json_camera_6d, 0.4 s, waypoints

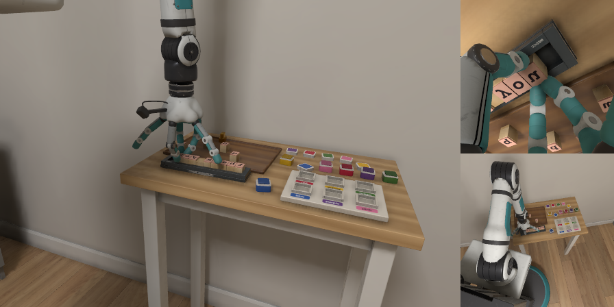R -124 -2 806, -4 93 37, 32 -34 88, 18, tips 0 -27 147, 112 -36 129, 6 10 147, -7 10 147, -112 -36 129. Base. Camera 328, 4 -93 -36
{"arm": {"position": [-0.124, -0.002, 0.806], "rotation": [-0.945, -0.161, 0.285, 0.324, -0.341, 0.882], "gripper": 0.018, "thumb": [0.000, -0.027, 0.147], "index": [0.112, -0.036, 0.129], "middle": [0.006, 0.010, 0.147], "ring": [-0.007, 0.010, 0.147], "little": [-0.112, -0.036, 0.129]}, "base": [0.000, 0.000, 0.000]}

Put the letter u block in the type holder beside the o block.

{"arm": {"position": [-0.124, -0.002, 0.806], "rotation": [-0.945, -0.160, 0.285, 0.324, -0.341, 0.882], "gripper": 0.031, "thumb": [0.000, -0.038, 0.146], "index": [0.111, -0.036, 0.130], "middle": [0.010, 0.014, 0.146], "ring": [-0.010, 0.014, 0.147], "little": [-0.111, -0.036, 0.130]}, "base": [0.000, 0.000, 0.000]}
